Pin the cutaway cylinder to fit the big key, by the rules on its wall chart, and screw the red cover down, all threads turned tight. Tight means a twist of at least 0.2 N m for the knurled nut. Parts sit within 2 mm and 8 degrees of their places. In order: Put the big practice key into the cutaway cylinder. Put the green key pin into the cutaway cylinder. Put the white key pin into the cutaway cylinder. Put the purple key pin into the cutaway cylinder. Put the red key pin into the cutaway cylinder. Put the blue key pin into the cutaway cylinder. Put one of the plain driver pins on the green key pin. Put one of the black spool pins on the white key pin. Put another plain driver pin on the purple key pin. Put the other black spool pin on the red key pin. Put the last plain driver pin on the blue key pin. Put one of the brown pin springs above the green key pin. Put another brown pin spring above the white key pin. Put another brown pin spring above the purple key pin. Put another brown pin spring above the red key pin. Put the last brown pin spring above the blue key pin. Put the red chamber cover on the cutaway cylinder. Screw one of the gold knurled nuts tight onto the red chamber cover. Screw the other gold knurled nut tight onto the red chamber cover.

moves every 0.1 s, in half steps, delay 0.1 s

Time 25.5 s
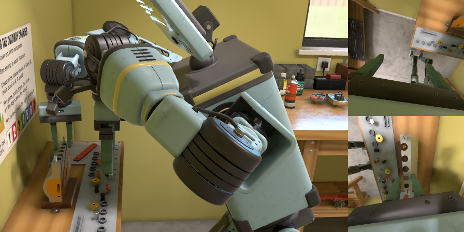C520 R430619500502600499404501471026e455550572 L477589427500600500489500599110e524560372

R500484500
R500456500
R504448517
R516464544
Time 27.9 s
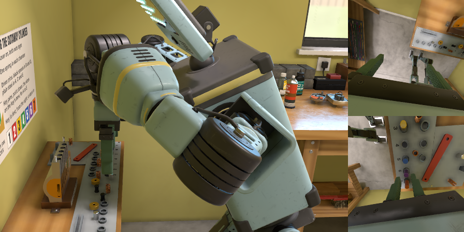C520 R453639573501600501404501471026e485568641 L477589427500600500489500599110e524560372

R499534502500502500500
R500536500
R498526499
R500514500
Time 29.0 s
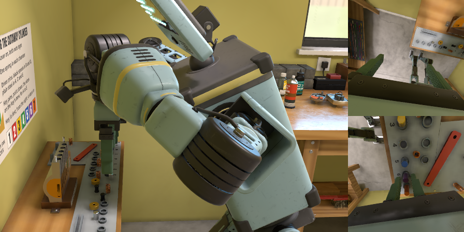C520 R453646573501600501404501472024e483570640 L477589427500600500489500599110e524560372

hold
hold
R500488500
R500464497
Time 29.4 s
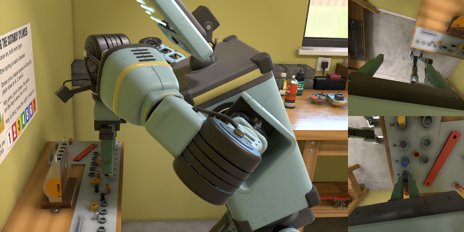C520 R453646573501600501404501472012e483570640 L477589427500600500489500599110e524560372

R495440481
R489424454e473456467
R481424432e455446447
R476432416e447444433
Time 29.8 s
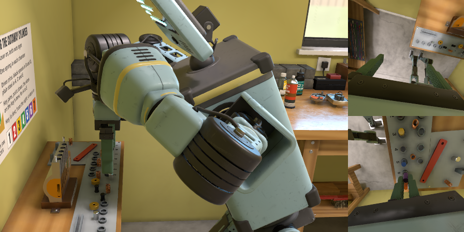C520 R451633566501600501404501472012e479562634 L477589427500600499489501599110e524560372

R474442409e446448421
R474448406e450454417
R474452403e454462415
R475458401e457468410
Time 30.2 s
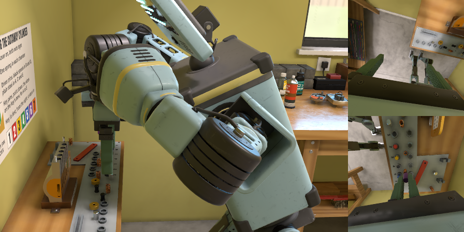C520 R445620546501600501404501472012e467552616 L477589427500600499489501599110e524559372

R474462400e463474407
R470464398e467478402
R472468396e472484402
R472472396e478488398
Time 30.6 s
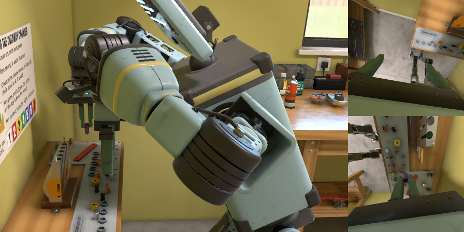C520 R439612524501600501404502472012e460547595 L477589427500600499489501599110e524559372

R472478396e482496397
R470482395e487500393
R474498406
R482516428499498502500
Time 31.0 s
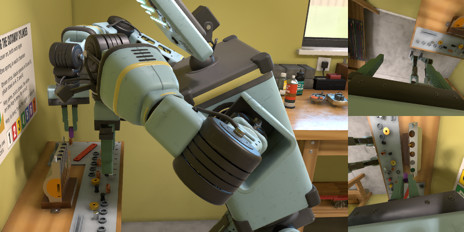C520 R433607502502600501404502472012e457547572 L477589427500600499489501599110e524560372

R487522456
R493512484
hold
hold
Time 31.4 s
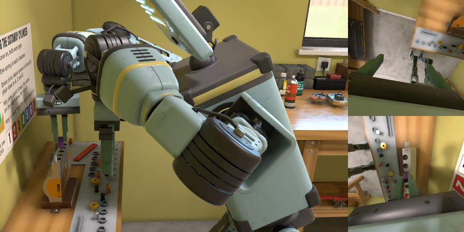C520 R431611493501600500404501471012e456549566 L477589427500600500489500599110e524560372

hold
R499506502
R499516502
R499526502
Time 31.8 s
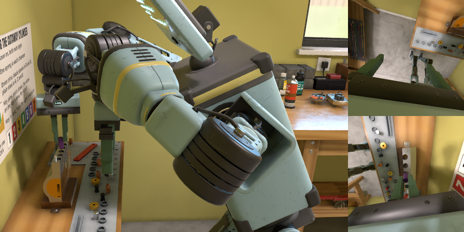C520 R431611494501600500404501471012e456550566 L477589427500600500489500599110e524560372

R500528500
R500520500
hold
hold
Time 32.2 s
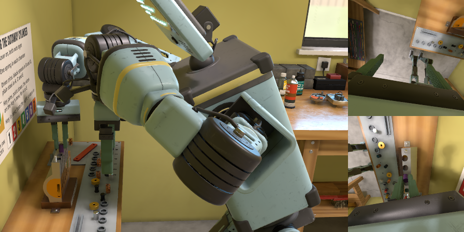C520 R431616494501600500404501471012e455552566 L477589427500600500489500599110e524560372

hold
R500500500500502500514
hold
hold
hold
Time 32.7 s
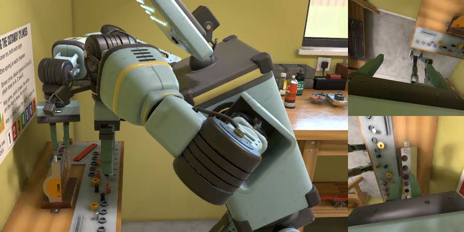C520 R431616494501600500404501472026e455552566 L477589427500600500489500599110e524560372

R507496511
R518488528
R532492550
R547508572
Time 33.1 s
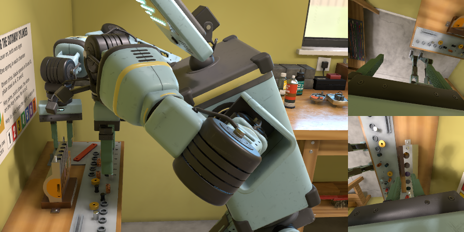C520 R434615498501600500404501472026e455550573 L477589427500600500489500599110e524560372

R555524584e511488587
R555532587e515492585
R554540586
R553548580
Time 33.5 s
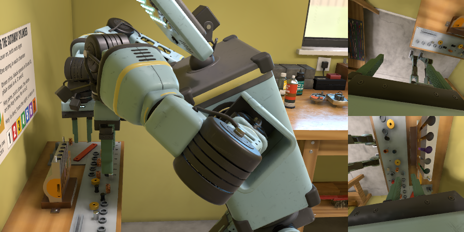C520 R445620516500600500404500472026e458549592 L477589427500600500489500599110e524560372

R548556574
R542568568
R533572554
R522570533e497526516
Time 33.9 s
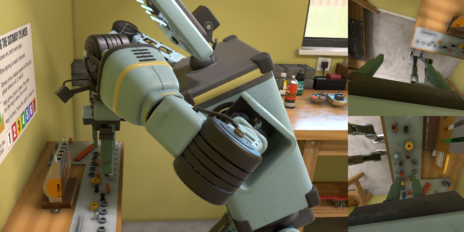C520 R455633531501600500404501472026e460555605 L477589427500600500489500599110e524560372

R511552515
R503522503
R500504500
hold
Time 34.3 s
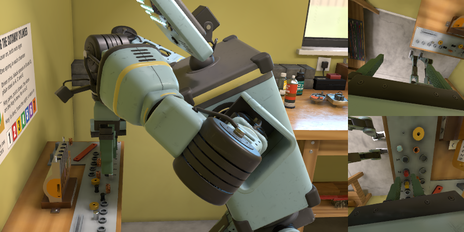C520 R457642534501600500404501472026e459557606 L477589427500600500489500599110e524560372

hold
R498518499
R498536499500498500500
R500536500
R500526500
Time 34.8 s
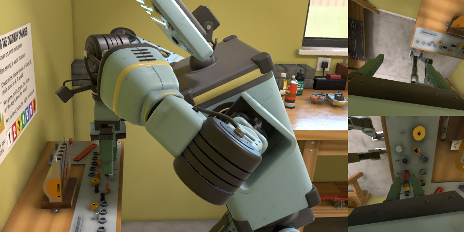C520 R457647534501600500404501471026e458560604 L477589427500600500489500599110e524560372

R500514500
hold
hold
hold
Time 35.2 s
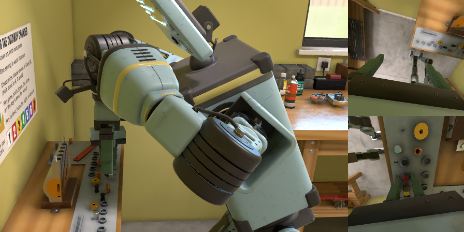C520 R457649534501600500404501471026e457561604 L477589427500600500489500599110e524560372

R500500500500500500474
hold
hold
hold
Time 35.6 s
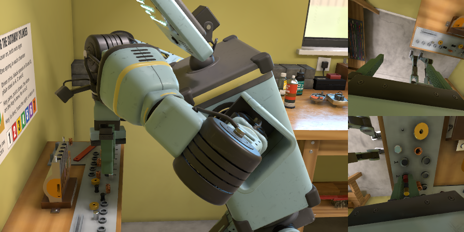C520 R457649534501600500404501471012e457561604 L477589427500600500489500599110e524560372

R500488497
R498466496
R491444482
R479428462e503462471
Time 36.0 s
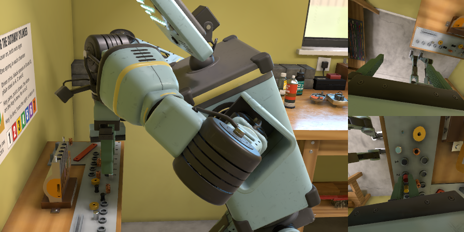C520 R456643533501600500404501471012e458558604 L477589427500600500489500599110e524560372

R469422440e497460451
R462426430e493468440
R460434426e493474437
R457438423
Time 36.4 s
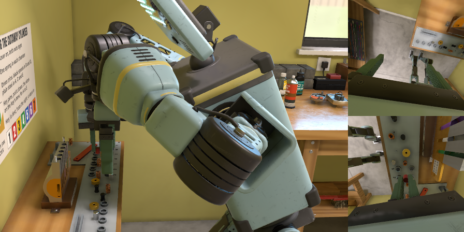C520 R449627518501600501404501471012e457551592 L477589427500600500489501599110e524560372

R456442422
R455446419
R455450416
R454456415
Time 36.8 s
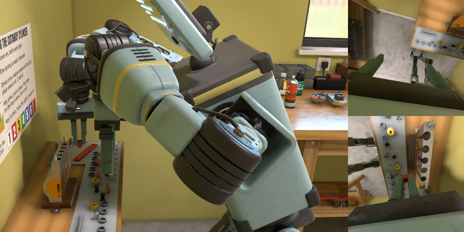C520 R439615501502600501404502471012e456549575 L477589427500600499489501599110e524560372

R459476424
R469502443
R481514466
R492510488
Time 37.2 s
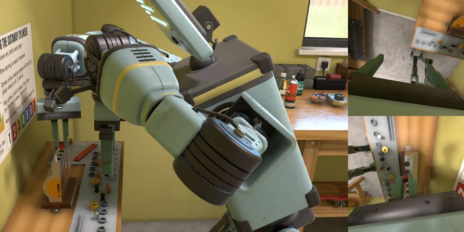C520 R432613488502600501404502471012e456552561 L477589427500600500489500599110e524560372

hold
hold
hold
R497508500500502500500e501498498
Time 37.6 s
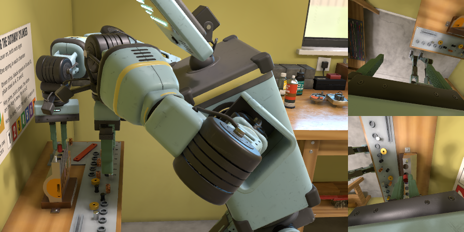C520 R432614488501600500404501471012e455552561 L477589427500600500489500599110e524560372

R497514500e501498498
R499520502
R500522500
R500518500
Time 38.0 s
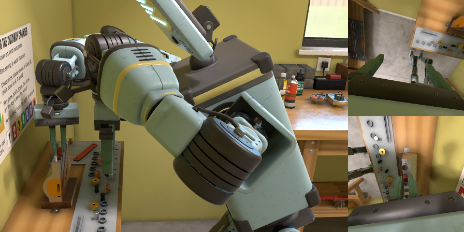C520 R432617488501600500404501472012e455553560 L477589427500600500489500599110e524560372

hold
hold
hold
R500500500500500500514
hold
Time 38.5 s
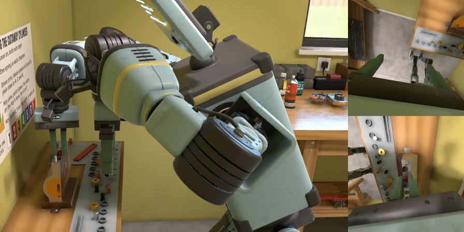C520 R432618488501600500404501472013e455553560 L477589427500600500489500599110e524560372

hold
hold
R501488506
R504466517500502500500
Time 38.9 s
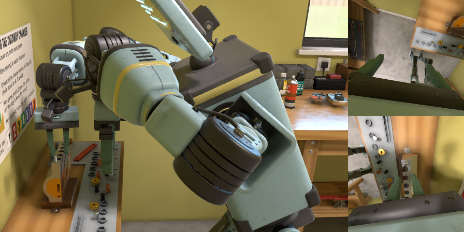C520 R432618488501600500404501472026e455553561 L477589427500600500489500599110e524560372

R511460537500506500500
R520476566500510500500
R525496586500514500500
R527510593500516500500
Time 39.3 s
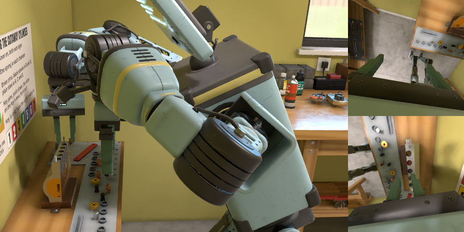C520 R435612501501600500402501479026e456548575 L477589427500600500489500599110e524560372

R527520593501518498500e514488590
R527528593501522498500
R527530593501522498500
R527534593500522500500
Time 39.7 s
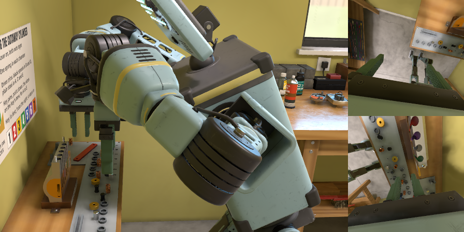C520 R441617521501600500400501494026e460547594 L477589427500600500489500599110e524560372

R526536591500522500500
R527538587501522498500
R527540587501522498500e533516576
R525542589501520498500e537520577
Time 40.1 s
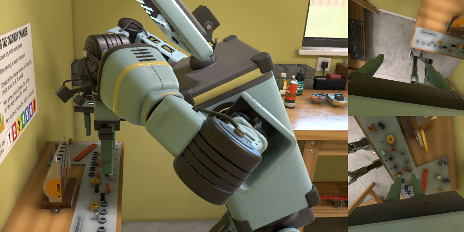C520 R447626541501600500401501510026e466551613 L477589427500600500489500599110e524560372

R525542586500518500500e540528577
R525546586500516500500e541544578
R521546575501512498500e537556572
R517544558501508498500
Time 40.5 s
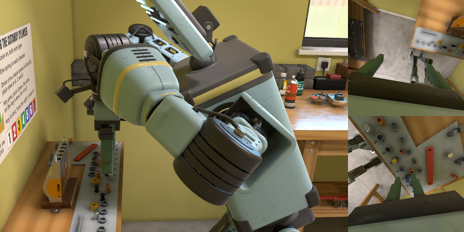C520 R452635559501600500402501522026e474560630 L477589427500600500489500599110e524559372

R510534535
R504516514
R500502503
hold
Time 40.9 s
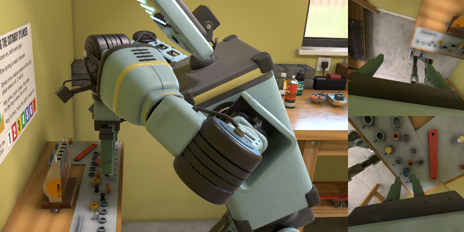C520 R454640563502600500403501524026e477564633 L477589427500600500489500599110e524559372

hold
R500518500
R500534500
R500536500
R500526500
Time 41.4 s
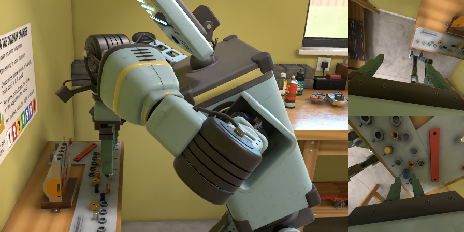C520 R454644563502600501403501524026e476566633 L477589427500600500489500599110e524559372

R501516498
hold
R500500500
hold
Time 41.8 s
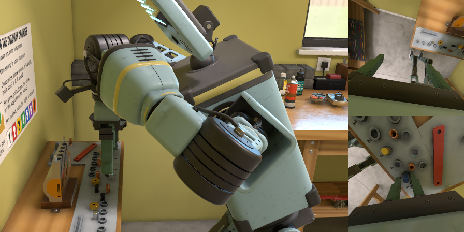C520 R454647563502600500403501524026e475567633 L477589427500600500489500599110e524559372

R500500500499498502474
hold
R500500500500500500500
hold
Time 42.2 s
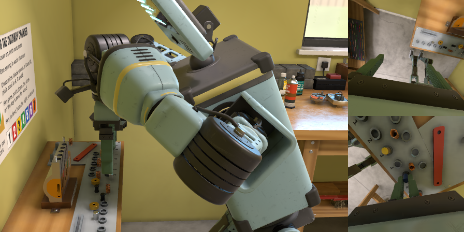C520 R454647563501600500403501523012e475567633 L477589427500600500489500599110e524559372

R500496500
R498476496
R496454486
R490440458500494500500e481460466
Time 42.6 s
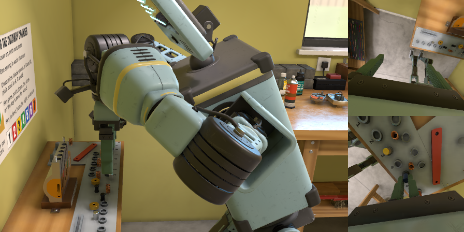C520 R453642562501600500403501523012e475565633 L477589427500600500489500599110e524559372

R482436431500488500500e463450441
R476438413500484500500e455454426
R474444406500482500500e454462421
R475450404500480500500e456468412
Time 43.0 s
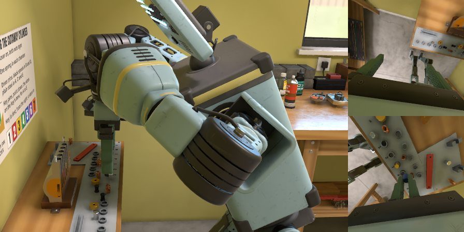C520 R449629545501600500401501512012e466555617 L477589427500600500489500599110e524560372

R475454404500480500500e462472411
R474456400499478502500e466480407
R474458400499476502500e472484409
R474460400500476500500e477486406
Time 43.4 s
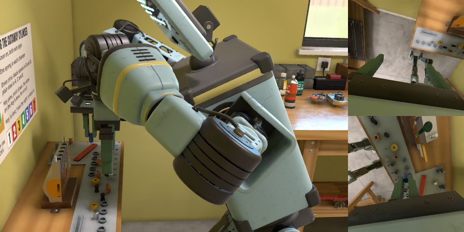C520 R443619523501600501400501495012e459550597 L477589427500600499489501599110e524560372

R473460397500478500500e482488402
R475466399499480502500e485498405
R473468397499480502500e491502401
R472472396499482502500e497502394
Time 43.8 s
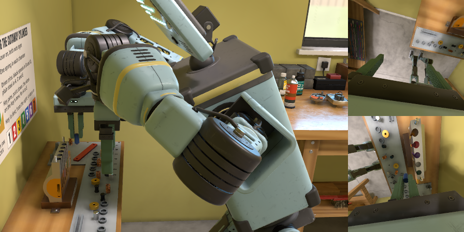C520 R437611501501600500402501479012e456549575 L477589427500600499489501599110e524560372

R474482400500484500500e504506394
R477500418499490502500e503516414
R483516442499494502500
R490514471
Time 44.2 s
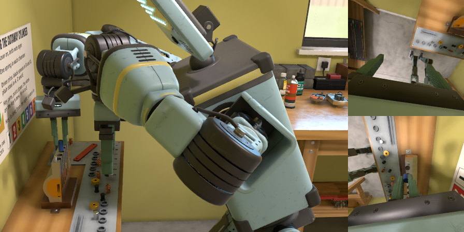C520 R433610483501600500404501471012e456552556 L477589427500600500489500599110e524559372

R496506492
hold
hold
R500508500
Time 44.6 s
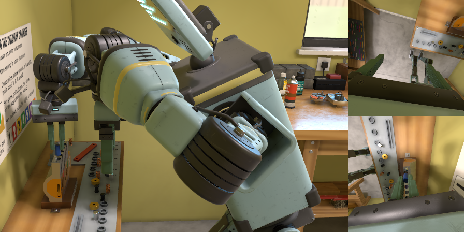C520 R432611482501600500404501471012e456553555 L477589427500600500489500599110e524559372

R500516500501502498500
R502526501
R502530501500500500500
R500520500
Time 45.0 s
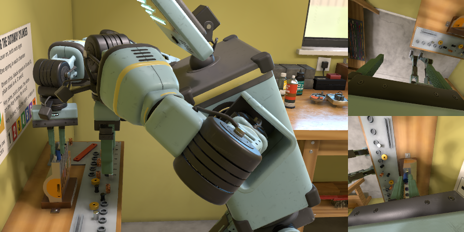C520 R433616482501600500404501471012e455555555 L477589427500600500489500599110e524559372

R500508500
hold
R500500500
R500500500500500500514
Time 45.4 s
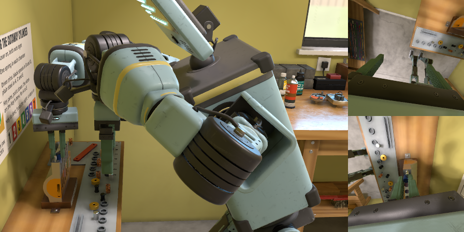C520 R433617482501600500404501471012e455556555 L477589427500600500489500599110e524559372

hold
hold
hold
R500496503
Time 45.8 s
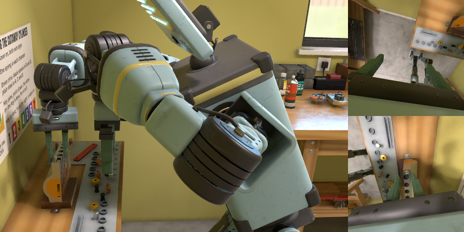C520 R433617482501600500404501471026e455556555 L477589427500600500489500599110e524559372

R508484512
R521476525
R540494549
R556518567
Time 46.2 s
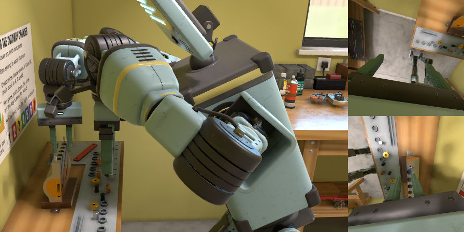C520 R437614488501600500404501471026e455552562 L477589427500600500489500599110e524559372

R561536574
R559546573e500496572
R558554571e502500567
R558558568
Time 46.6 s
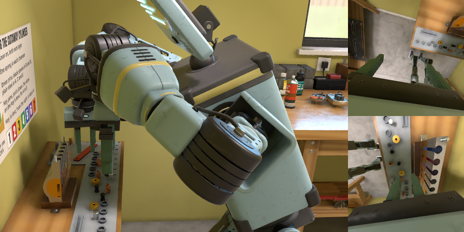C520 R450624503500600500404500471026e455551579 L477589427500600500489500599110e524560372

R554564566
R548568561
R537566543
R524558528
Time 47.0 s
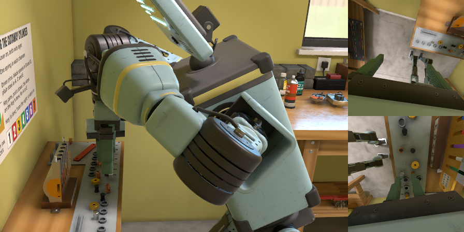C520 R461638516501600500404501471026e454556588 L477589427500600500489500599110e524560372

R513536513
hold
hold
hold
R498518499e498504490
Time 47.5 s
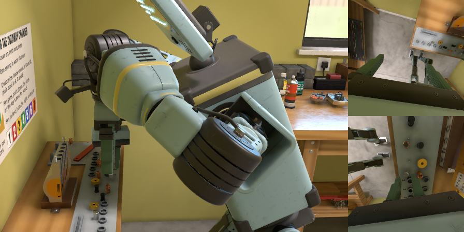C520 R462642518501600500404501471026e454558589 L477589427500600500489500599110e524560372

R498536499
R498536499
R498526499
R500514500
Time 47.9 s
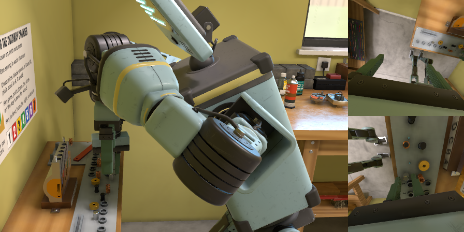C520 R462649517501600500404501471026e452562587 L477589427500600500489500599110e524560372

hold
R500500500
hold
R500500500500500500474
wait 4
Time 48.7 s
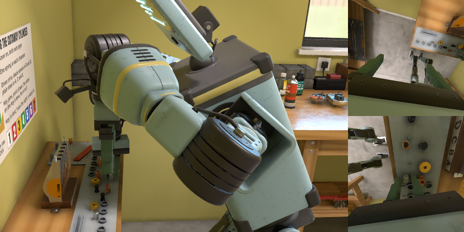C520 R462650517501600500404501471026e452562587 L477589427500600500489500599110e524560372

hold
hold
hold
R499496502
R497476500
